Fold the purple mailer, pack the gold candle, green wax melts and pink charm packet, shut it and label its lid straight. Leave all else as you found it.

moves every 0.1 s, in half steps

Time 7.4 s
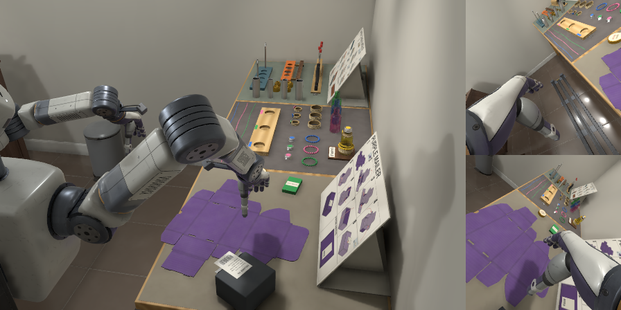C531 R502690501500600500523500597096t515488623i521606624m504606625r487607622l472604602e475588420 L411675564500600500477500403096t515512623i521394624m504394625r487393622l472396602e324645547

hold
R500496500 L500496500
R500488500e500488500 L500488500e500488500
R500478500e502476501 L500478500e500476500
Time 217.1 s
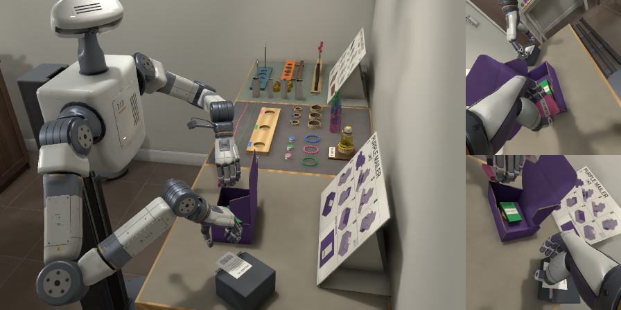C531 R480705478500600500586500551040t515519625i521574625m504574626r487575622l473577609e394686425 L483705547506600501497499600043t515485625i521427626m504427625r488427621l473431609e461674651

L499508408501514496500
L512518421499510497500
L522530438
L529536449
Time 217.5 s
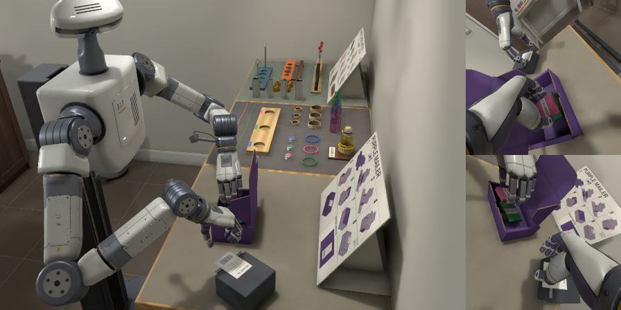C531 R480706478500600500586500551040t515519625i521574625m504574626r487575622l473577609e394686425 L486710531508600501503499600043t515485625i521427626m504427625r488427621l473431609e469682633

L524546468
L517550485
L508544496
L504528498
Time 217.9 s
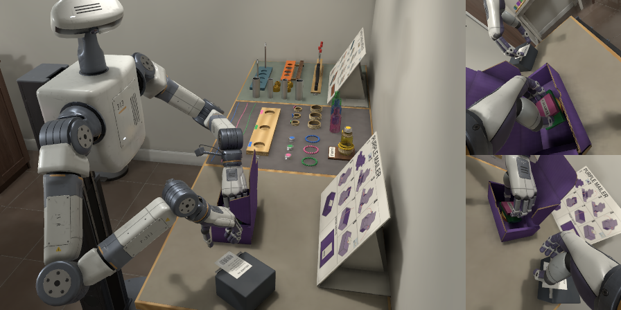C531 R480706478500600500586500551040t515519625i521574625m504574626r487575622l473577609e394686425 L489719528508600501503499600043t515485625i521427626m504427625r488427621l473431609e468685629

L503512499
hold
Lt501486498
hold
Rt500506500i500496501m500494500r500495500l500494500 Lt501489498i499506499m500504499r500501500
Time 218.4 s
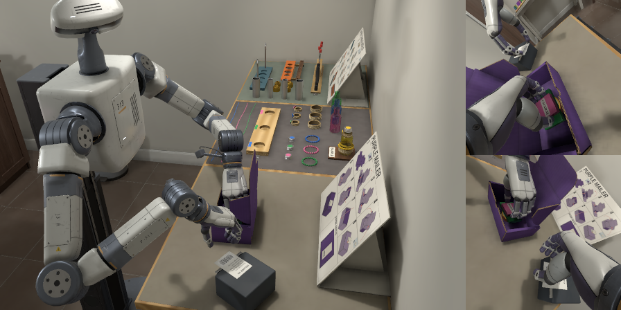C531 R480706478500600500586500551040t515519625i521574625m504574626r487575622l473577609e394686425 L489720528508600500503499600043t515485625i521427626m504427625r488427621l473431609e468686629

Lt500496500i500502500m500501500r500501500
Rt500506500i500495500m500494500r500495500l500494500 Lt500501500i500499500m500499500r500499500l500499500
Rt500502500i500496500m500498500r500495500l500496500 Lt500503500i500497500m500497500r500496500l500496500
Rt501506499i500495499m500498499r500496500 Lt500505500i500495500m500495500r500494500l500494500
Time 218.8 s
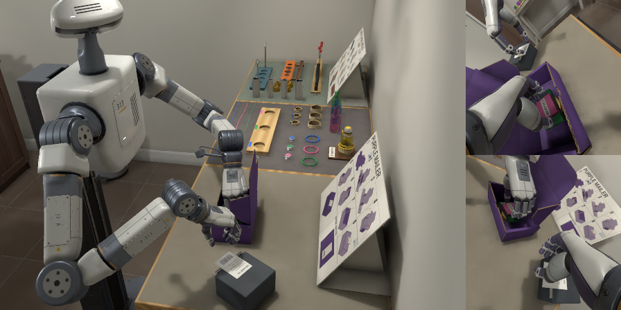C531 R480706478500600500586500551028t515526625i521569626m504568626r487569622l473570609e394686425 L489720528508600500503499600047t515487625i521425626m504425626r488426622l473430609e468686629

Rt500503500m500497500 Lt500512499i500485499m500486499r500487500l500483500
Rt500506498i500497499m500497499 Lt500508500i500488500m500488500r500488500
Rt500499500i500501500m501500500 Lt500503500i500492500m500492500
Rt500499500i500500501m500499500 L498498499i500499500
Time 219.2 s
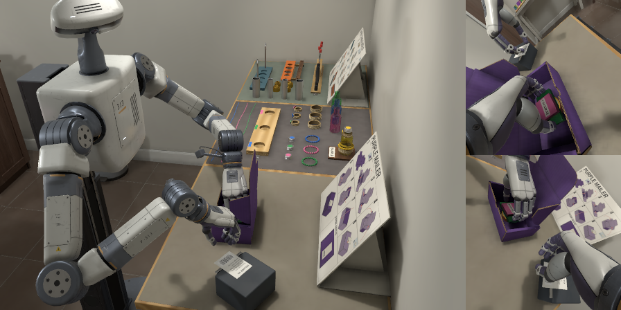C531 R480706478500600500586500551020t515531624i521565625m504565625r487566622l472568609e394686425 L489720528508600500503499600069t515496625i521412626m504413625r488413622l473414609e468686629

Rm500500501 L496482499l500499500
R497500505500502500500i500499500 L493464503l500499500
R483502537500514500500 L487450513l500498500
R468506570499528502500 L479446524l500498500
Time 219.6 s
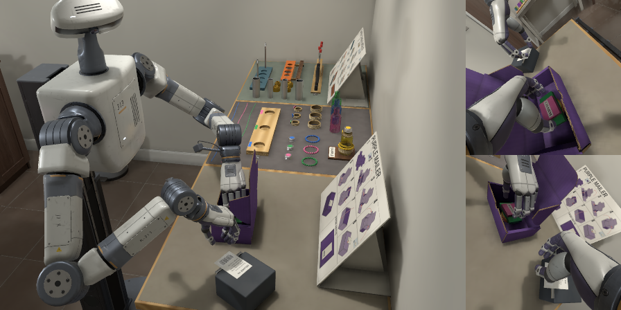C531 R479706481500600500588500547022t515529624i521565625m504565626r487566622l472568609e394688427 L488714528508600500503499600067t515494625i521412625m504412626r488412622l473412609e469684630

R463504588500536500500m500500499 L470452542
R466504590500536500500 L467458557
R478504591500536500500 L479458568491498503500
R491504593500536500500 L497456573481498507500
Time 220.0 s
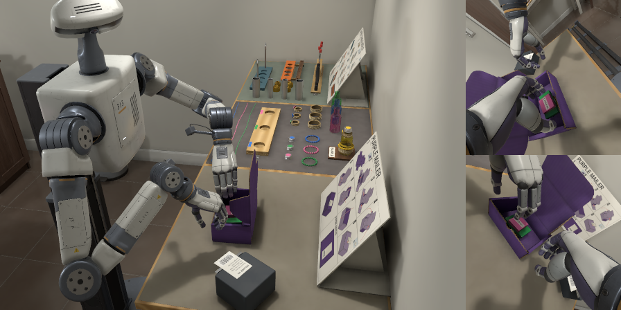C531 R472707500499600500597500523022t515528624i521565625m504565625r487566622l472568609e398700443 L482703540508600498503502600067t515494625i521412625m504412626r488412622l473411609e466678642

R506502593500536500500 L510458576477496509500
R515504594500536500500 L512458575477496509500
R517510583498532499500 L511458574476496508500
R514518565498524499500 L508460570477498509500
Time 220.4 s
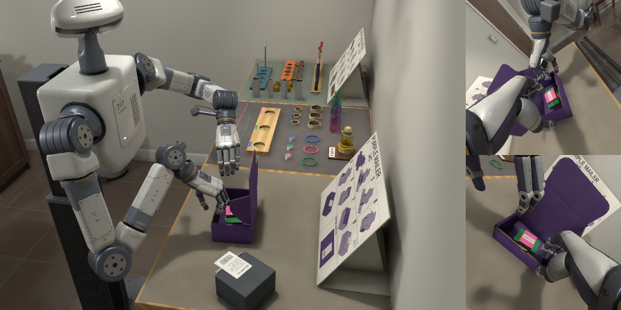C531 R474708519500600501600500497022t515528624i521565625m504565625r487566622l472568609e408708466 L484694555502598481499519598067t515494625i521412625m504412626r488412622l473411609e454666662

R510528535500514500500 L504474544487498506500
R506532509
R505536496500500500500
R506532494
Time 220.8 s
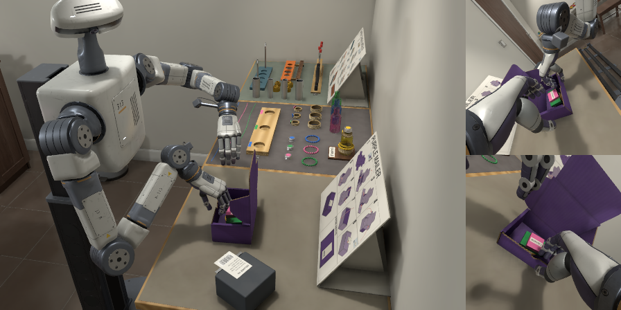C531 R476715524500600500600500491022t515528624i521565625m504565625r487566622l472568609e407709471 L484691560500597475498525597067t515494625i521412625m504412626r488412622l473411609e449660667

R503520499 L500500500
hold
R500502500
L500500500
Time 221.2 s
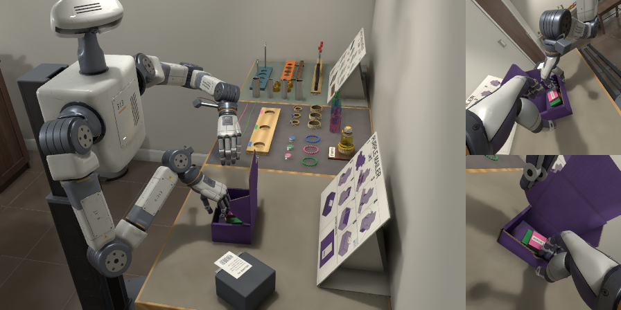C531 R476717524500600500600500491022t515528624i521565625m504565625r487566622l472568609e405710470 L484691560500597475498525597067t515494625i521412625m504412626r488412622l473411609e450660667

Rt500504500i500496500m500496500r500495500l500495500 L504498498497500501500
L518484495486498510500
Rt500504500i500495500m500496500r500495500l500495500 L530470491477496521500
Rt500504500i500495500m500496500r500495500l500495500 L539464488472496524500
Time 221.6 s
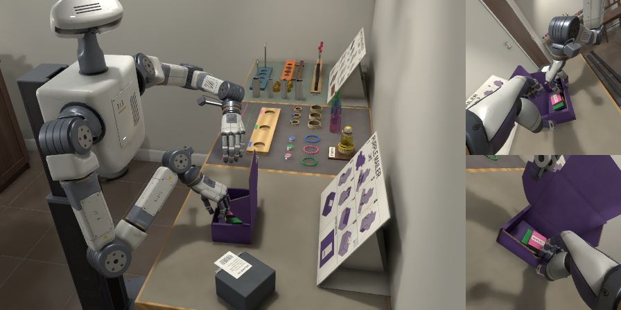C531 R476717523500600500600500491014t515532624i521561625m504562625r487561622l472564609e405710470 L487687559493594467495533594067t515494625i521412625m504412626r488412622l473411609e450662666

Rt500504500i500495500m500496500r500495500l500495500 L540464486472496524500
R500500500t500504500i500495500m500496500r500495500l500495500 L540464486470496523500
Rt500504500i500495500m500496500r500494500l500495500 L538464487469496525500
Rt500504500i500495500m500496500r500495500l500495500 L538466487471496526500
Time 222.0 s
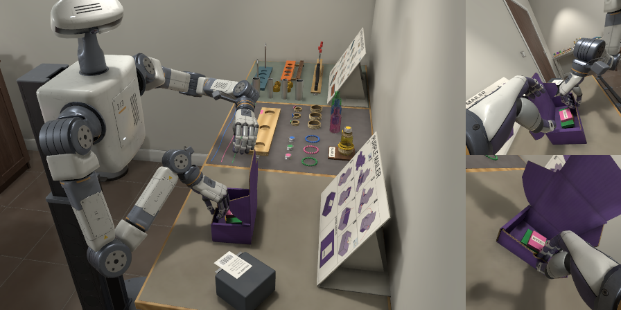C531 R476717523500600500600500491006t515536624i521556625m504557625r487556622l472558609e405710470 L494680556480584449486549586067t515494625i521412625m504412626r488412622l473411609e452668661

Rt500504500i500495500m500496500r500496500l500495500 L539466485472496524500
R500504500t500499500m500495500 L542468480472496524500
R500506500t500506498i499496498m500499499r500496500l500496500 L543472471473496523500e523532458
R500510500t502519492i499490495m500497498 L539492452482496512500e532528452
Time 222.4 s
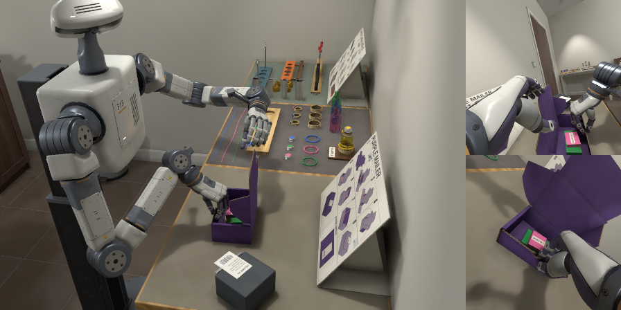C531 R476718524500600500600500491000t515537625i521552626m504552625r487551622l472552609e405710470 L503672550466564431472563572067t515494625i521412625m504412626r488412622l473411609e456676653

R499510502t504531486i498484493m500495497 L532514437493498503500
R500508500t505533484i498483492m501494497r501494497 L517530446498500499500
L504538464499500494500
Ri500482491r502493497 L495534482499498483500
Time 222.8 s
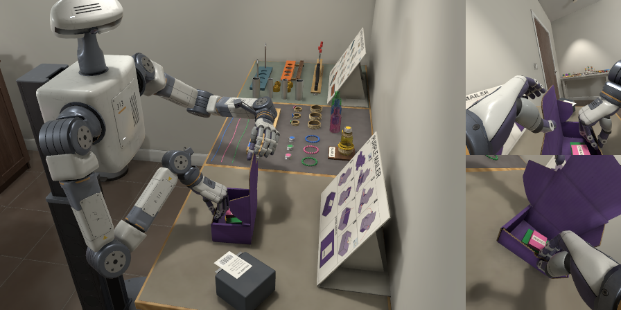C531 R476718523500600500600500491000t516539624i524552625m505552624r487550622l472550609e405710470 L507677539467561429471566570067t515494625i521412625m504412626r488412622l473411609e461681644

R499508502t503531484i496483492 L491524492496498473500
Rt503532484 L489514498494500465500
L487506501494500462500
L487504501496500463500
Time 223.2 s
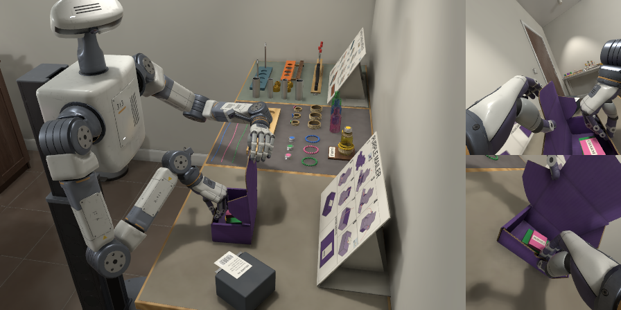C531 R476718524500600500600500491000t515540624i520552625m505552624r488550623l472550609e405710470 L506680538482565426487573567067t515494625i521412625m504412626r488412622l473411609e456685643

L489504502494500462500i500501500e478510507
L489504502494500462500
L487506501494500462500t500495500i500503500m500502500
L487508501496500463500t499493500i500505501
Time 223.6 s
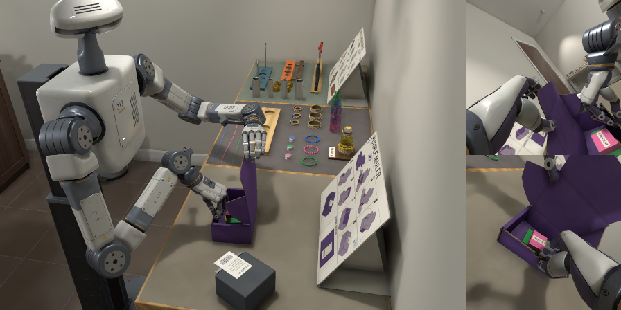C531 R476718524500600500600500492000t515540624i520552625m505552624r488550623l472550609e405710469 L503681538500564423508577564066t517494625i520412625m504413626r488412622l473411609e451688645

L489508502495500461500t498493500r500505500l500504500
L490510501495502461500i501505500r499500500l499500500
L491512499495502461500t496498500i501505500r500499500l499498499
L494516498495500461500i501504500
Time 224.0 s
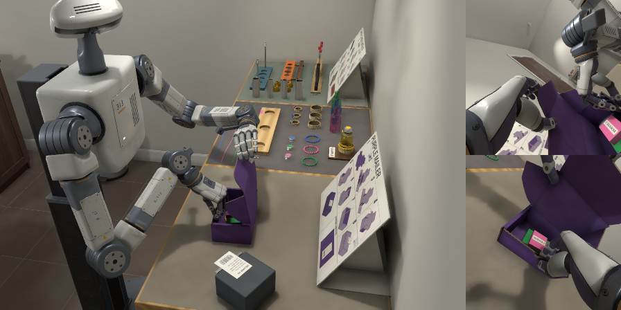C531 R476718524501600500600499492000t515540624i520552625m505552624r488550623l472550609e405710469 L501682539518558420529574561062t520490625i520411625m504414626r487413622l473414610e445692644

L496520499495500461500t496501499i501503500m500499499
L497526501495502461500
Rt504530485i500482491r501492496 L498532499497502462500t496504500m500499500e473518487
L499542497496500471500e471518486
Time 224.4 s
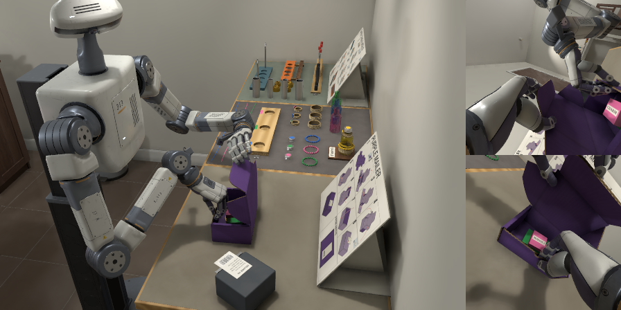C531 R476718524501600500600499492000t515540624i520552625m505552624r488550623l472550609e405710469 L500685539532547418549566557061t518488624i520410625m504413625r488412622l473414610e439696641

L501550498494496479500i501504500
L503552499492490490500
L504546498489486498500t499500500i501506501m500503500r500509500l499505499
L504530498
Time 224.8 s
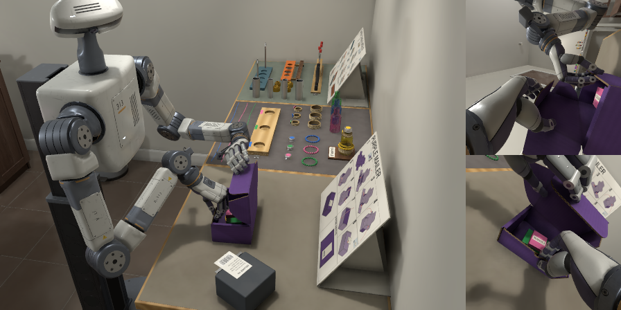C531 R476718524500600500600500492000t515540624i520552625m505552624r487550622l472550609e405710469 L500694539541538417552565556065t516491625i520410625m504414625r488414622l473414610e430701637

L503514499499496502500t499502500i501503501m500499500r500498500l500499499
Ll500492499
L503504499i501502500r500493500
Lt500502499i501503500
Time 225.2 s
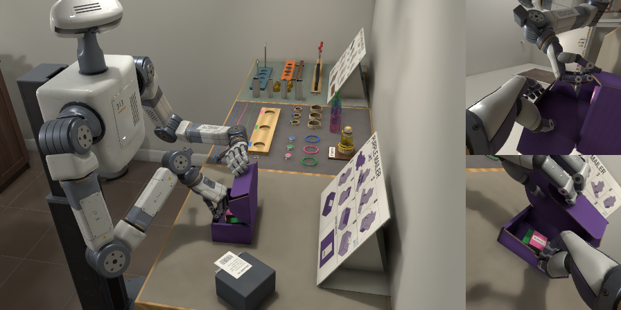C531 R476718524500600500600500492000t515540624i520552625m505552624r487550622l472550609e405710469 L500695539543538418550566556065t515492625i520411625m504413625r488413622l472412609e429702636

Ll500499500
Lt499503499i501504500
hold
L503502499
L502490504506504506500t499502500i501505500
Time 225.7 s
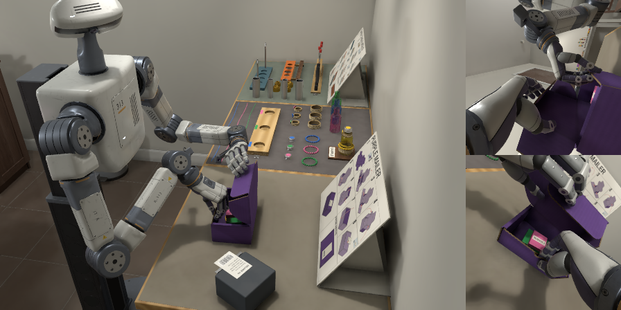C531 R476718524501600500600500492000t515540624i520552625m505552624r487550622l472550609e405710469 L500695539543538418550566556066t516493624i521411625m504413625r488412622l472410609e429702636

L501478510509508511500
L501472513511510512500
L501472517510510514500t500499501
L502466537508508524500
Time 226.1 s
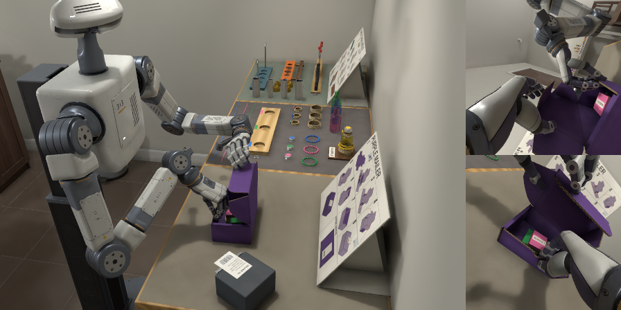C531 R476718524500600500600500492000t515540624i520552625m505552624r487550622l472550609e405710469 L500690541534547418548566558067t515495624i521413625m504413625r488412622l472410609e435697642

L506462559507504533500t500499500e518456553
L509464566504500537500i500502501e509454554
L510472557504498537500i500501501
Ri500483492r502491495 L513482542502496537500i500498500
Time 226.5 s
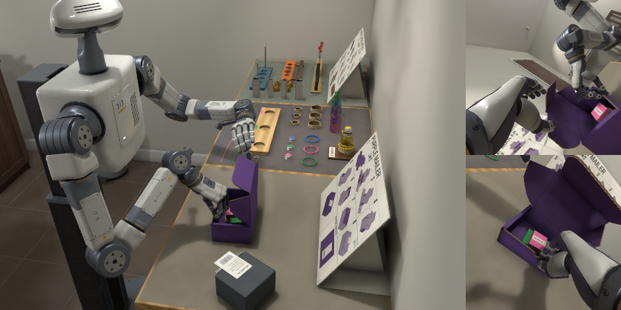C531 R476718524500600500600500492000t515540624i520552625m505552624r487550622l472550609e405709469 L501683554520557420531573561064t515494624i521416626m504413625r488412622l472410609e438688652

L513492528502494537500
L514500519502492537500i500497499
Ri501481491r502492496 L514504514503492535500
L514506512501490534500
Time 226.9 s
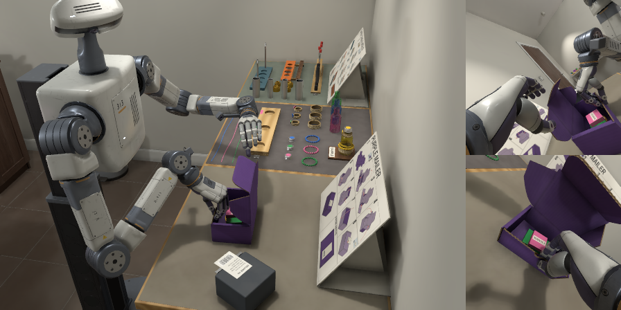C531 R476718524500600500600500492000t515540624i520552625m505552624r488550622l472550609e405709469 L503683559506563422504578563066t515494624i522413625m504413625r488412622l472410609e439684656

L513508509500490536500
Ri499484493 L514510507500490536500e507482514
L514510507502490537500
L514510507503490535500
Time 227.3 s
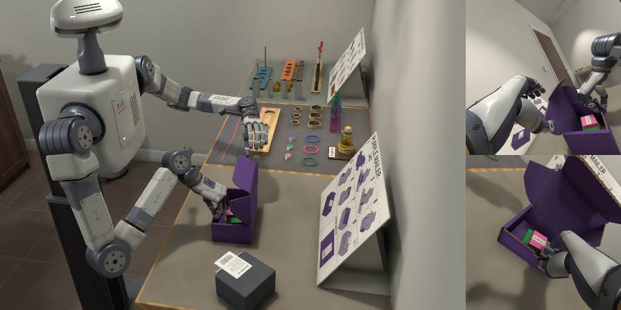C531 R476718524500600500600500492000t515540624i518552625m505552624r488550622l472550609e405710469 L506685561495563423479575563066t515494624i521413625m504413625r488412622l472410609e440681659

Ri501481491 L516512506501490534500
L516512506501490534500
L514512504500490536500
Rt503529485i499483492r501492495 L514512504500490536500
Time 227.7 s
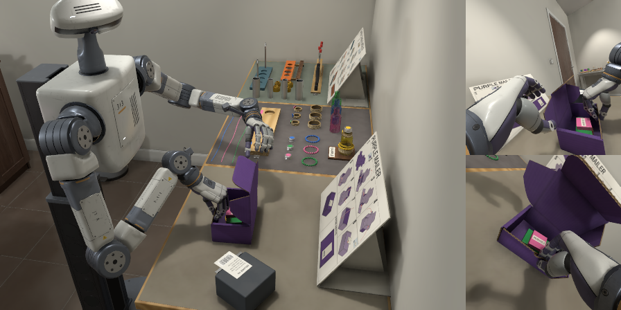C531 R476718524500600500600500492000t515540624i521552625m505552624r488550622l472550609e405710469 L508687562485562423458567561066t515494624i521413625m504413625r488412622l472410609e441678660

L516512506503490535500
Ri498485493 L514512504503490535500
Rt502530485i496488494r501493496 L514512504501490534500
L513514506500490536500e511480509
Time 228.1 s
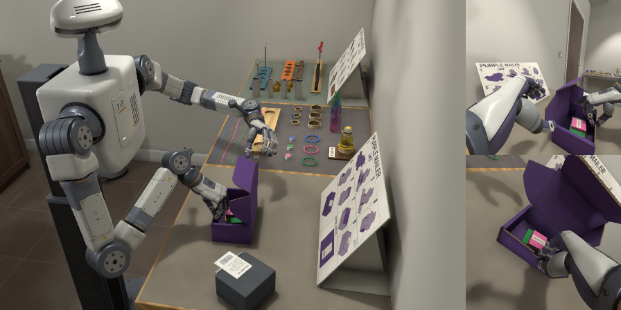C531 R476718523500600500600500491000t516540624i522552625m505552624r487550621l472550609e405710469 L511689563474557422436550558066t515494624i521413625m504413625r488412622l472410609e443675662

Ri497486494 L516514506500490536500
L518516505503488535500
Rt503529486i498484493m499495497 L522516503501490534500
L529520500501490534500
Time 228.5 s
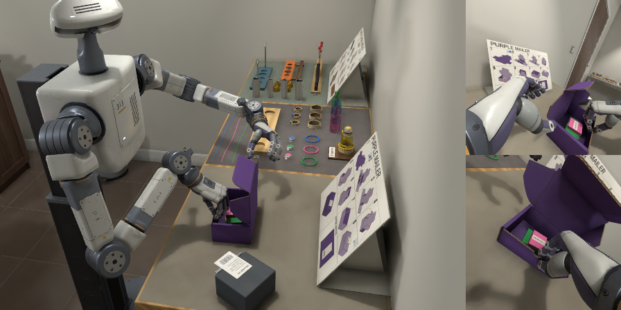C531 R476718523500600500600500491000t517540624i526552625m504551624r487550621l472550609e405710469 L514692564466549420421531553066t515494624i521413625m504413625r488412622l472410609e446672663

Ri496486494 L538524494501492532500
Ri492491496m500497499 L553528485501494520500
Rt500530485i494489495 L561530473
Rt502529486i498483492 L539526456
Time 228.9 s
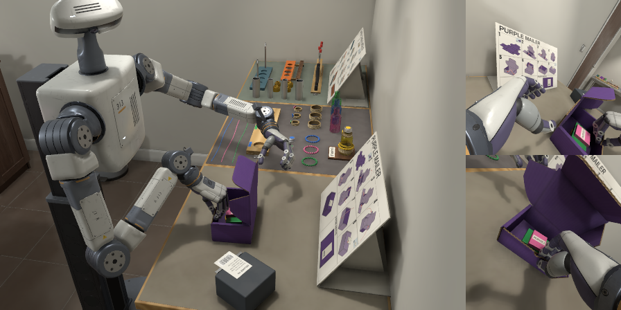C531 R476718524500600500600500492000t516540624i522553626m503552624r486550621l472551609e405710469 L525698559463545419416520550066t515494624i521413625m504413625r488412622l472410609e454675656

L508518448
L482510459e503504495
Rt502528486i502479490 L468506479
L463506497
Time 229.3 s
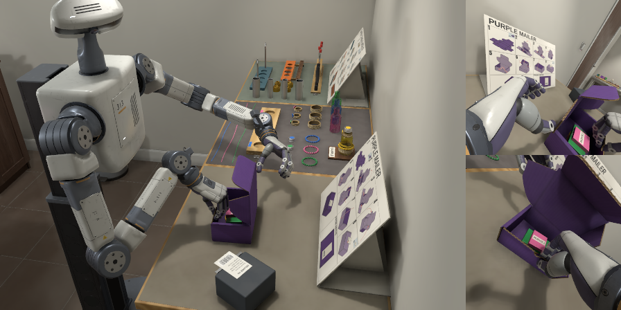C531 R476718524500600500600500492000t516540624i520552625m503552624r486550621l472550609e405710470 L521700552463546419416521550066t515493624i521413625m504413625r488412622l472410609e455677653

Rt501528486i501480491m501495498 L465504503
Ri498484492 L476502503
Ri498485493
Rt499529486i496487494
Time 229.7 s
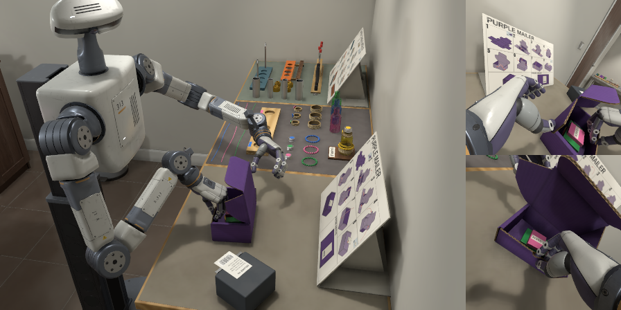C531 R476718523500600500600500491000t518538624i528550625m504551624r487549621l472550609e405710469 L517700553463546419416521550064t514492624i521413625m504413625r488412622l472410609e452677656

Rt498531485i492492497m500497499r502494497 Lt501503501
Ri493491496 L497502501t501495501i500506501m500505500r500505500l500504500
Ri496486494m501496498 L478506500t501495500
Rt500529486i498483492m501495497r502492496l501498499 L462508499t501497500i500506500m500505500r500505500l500504500
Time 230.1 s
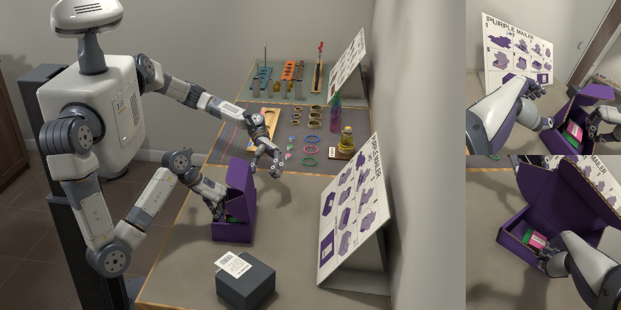C531 R476718524500600500600500492000t516540624i522552626m503552624r487551621l472551609e405710470 L515701553463546419416521550055t514486625i521417626m504416625r488416622l473414609e451677656

L457506493t501498500i500505500m500505500r500505500l500504500
L462502489t501498500i500505500m500505500r500505500l500505500
Ri502481491r501493496 L466498482t501498500i500505500m500505500r500505500l500505500
L469496475499498502500t501498500i500506500m500505500r500505500l500504500
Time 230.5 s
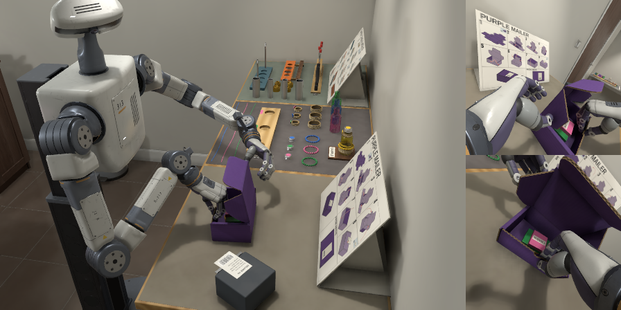C531 R476718524500600500600500492000t515540624i518552625m504552624r488550621l472550609e405710470 L506701551463546419416521550042t514480624i521424626m504423625r488422622l473420609e447676659

L473494468499496502500t501498501i500506500m500505500r500505500l500505500
L480492465500494500500t501498500i500506500m500505500r500505500l500505500
Ri500482492r501494497 L487490462500494500500t501497500i500506500m500505500r500505500l500504500
L492492461500494500500t502496500i500501500m500505500r500505500l500505500e525486495
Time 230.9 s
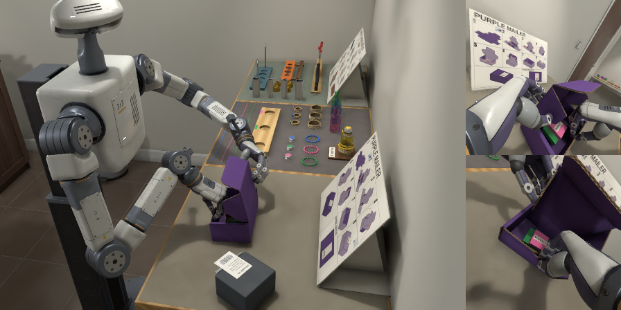C531 R476718524500600500600500492000t516540624i520552626m504552624r488549620l472549608e405710469 L502699544466545417414521547035t513478624i521429626m504429625r488428622l473425609e448675659

L498494463500496500500t502496500m500505500r500505500l500505500
Rt499529486i498483492r501496498 L502496468502496501500t502501500m500505500r500505500l500505500
L505496474t502498499i500505499m500501499r500506500l500506500
Ri497485493 L508496481500496500500t502494499i499506499
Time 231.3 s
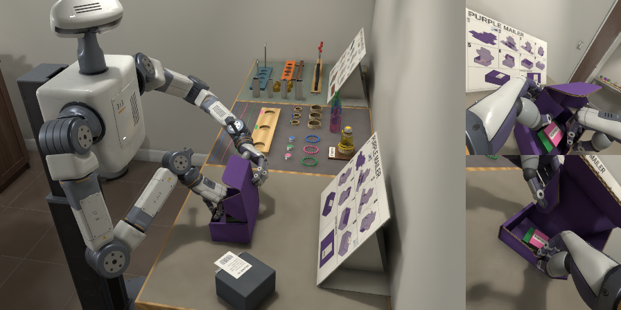C531 R476718523500600500600500491000t518539624i526552626m504551623r488548620l473549608e404709469 L503698537468546417413520545030t514477624i521431625m504433625r488435622l473432609e454672658

Ri494488494 L507500486t501492499
L508500491t501493499m500501500
Ri497483492r500497498 L508500491500498500500t501494499i500504499m500502500r500501500l500502500
Ri498481491 L508500491t501494499i500505499m500503500
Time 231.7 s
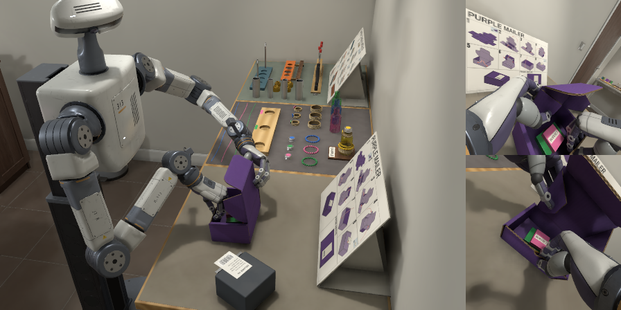C531 R476718524500600500600500491000t515541623i518554626m504552624r488549620l473549608e405709469 L504698535470546416412520543023t514472623i521433625m504433625r488437622l473435609e456672656

Rt498527487i499479490m501494497 L507500493t501493499i500506499r500502500
Ri502477489 L507500497t501492498i500506499m500502500l499502500
Ri499479490 Lt500495499r500502500
Ri497481491r501497499 L503500499t499497500i501503500m500501500r500502500l500502500
